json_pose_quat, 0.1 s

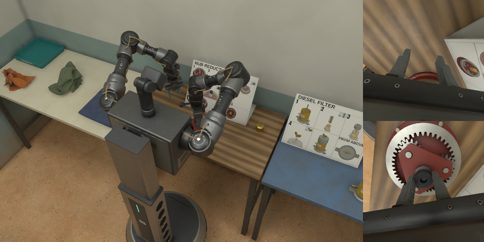R 383 -51 110, 1 0 -100, 77 64 0, 33. L 484 169 131, 0 0 -100, 76 -66 0, 50. Base. Camera -710 -721 1565, 54 39 -75, 52 -85 -6
{"right": {"position": [0.383, -0.051, 0.110], "rotation": [0.003, 0.425, 0.905, 0.001], "gripper": 0.033}, "left": {"position": [0.484, 0.169, 0.131], "rotation": [0.001, -0.910, -0.415, 0.001], "gripper": 0.050}, "base": [0.000, 0.000, 0.000]}

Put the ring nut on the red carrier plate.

{"right": {"position": [0.383, -0.051, 0.106], "rotation": [0.003, 0.518, 0.856, 0.001], "gripper": 0.024}, "left": {"rotation": [0.000, -0.910, -0.415, 0.001]}}
